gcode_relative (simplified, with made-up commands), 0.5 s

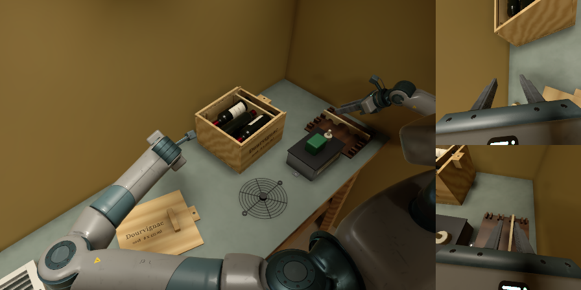R 647 -477 108, 67 21 -71, 28 -96 -2, 32. L 703 267 185, 68 -19 -71, -72 -36 -59, 63. Base. Camera -33 425 989, 61 -29 -73, -45 -90 -2

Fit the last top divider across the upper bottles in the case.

T1 G91 G1 X-3.9 Y-9.0 Z-2.8 A-0.2 B-0.1 C-0.4 S31.6
T2 G91 G1 X-0.1 Y-0.4 Z0.1
